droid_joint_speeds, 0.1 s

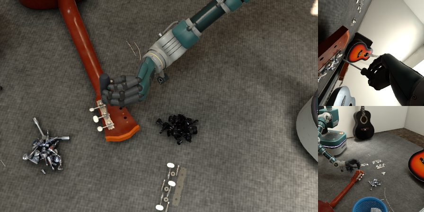R joints 16 64 -47 64 45 46 -54, 591 -497 165, 93 -37 -4, 37 91 20, 19, tips 4 28 123, 21 61 125, 4 63 127, -13 63 123, -27 63 109. Torso joints 8. Camera 823 -87 1004, -34 -33 -88, -80 60 8

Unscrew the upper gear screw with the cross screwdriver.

[-0.49, -0.24, 0.81, 0.60, 1.58, -0.63, -1.90, 0.96, 0.000, 0.000, 0.000, 0.000, 0.000, 0.000, 0.000, 0.000, 0.000, 0.000, 0.000, 0.000, 0.000, 0.000, 0.000, -0.020]
